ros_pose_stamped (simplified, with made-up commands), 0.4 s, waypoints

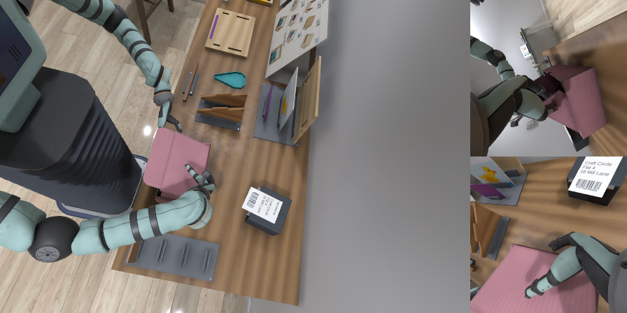R 523 -37 99, -53 72 -45, 69 6 -72, 81, tips 13 -10 103, 18 89 104, 3 89 106. L 435 70 97, 83 -29 -48, 33 94 0, 0, tips 14 -36 102, 17 -45 105, 3 -44 104. Base. Camera 578 -282 840, 6 40 -91, 97 19 14
right_pose: {position: {x: 0.5230, y: -0.0373, z: 0.0986}, orientation: {x: -0.686, y: -0.505, z: -0.002, w: 0.525}}
right_gripper: {position: 0.0806}
right_thumb: {thumb_x: 0.0128, thumb_y: -0.0102, thumb_z: 0.1032}
right_index: {index_x: 0.0177, index_y: 0.0886, index_z: 0.1044}
right_middle: {middle_x: 0.0032, middle_y: 0.0892, middle_z: 0.1055}
left_pose: {position: {x: 0.4352, y: 0.0702, z: 0.0966}, orientation: {x: 0.144, y: 0.847, z: -0.087, w: 0.503}}
left_gripper: {position: 0.0000}
left_thumb: {thumb_x: 0.0141, thumb_y: -0.0358, thumb_z: 0.1020}
left_index: {index_x: 0.0174, index_y: -0.0450, index_z: 0.1051}
left_middle: {middle_x: 0.0031, middle_y: -0.0439, middle_z: 0.1035}
base: {forward: 0.0000, left: 0.0000, turn_left: 0.000}

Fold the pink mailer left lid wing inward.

right_pose: {position: {x: 0.5217, y: -0.0386, z: 0.0973}, orientation: {x: -0.686, y: -0.504, z: -0.006, w: 0.525}}
right_thumb: {thumb_x: 0.0128, thumb_y: -0.0072, thumb_z: 0.1042}
right_index: {index_x: 0.0177, index_y: 0.0856, index_z: 0.1054}
right_middle: {middle_x: 0.0032, middle_y: 0.0867, middle_z: 0.1055}
left_pose: {position: {x: 0.4361, y: 0.0707, z: 0.0935}, orientation: {x: 0.146, y: 0.849, z: -0.086, w: 0.500}}
left_thumb: {thumb_x: 0.0162, thumb_y: -0.0488, thumb_z: 0.0965}
left_index: {index_x: 0.0169, index_y: -0.0335, index_z: 0.0996}
left_middle: {middle_x: 0.0038, middle_y: -0.0384, middle_z: 0.1005}
base: {forward: 0.0001, left: 0.0001, turn_left: 0.000}
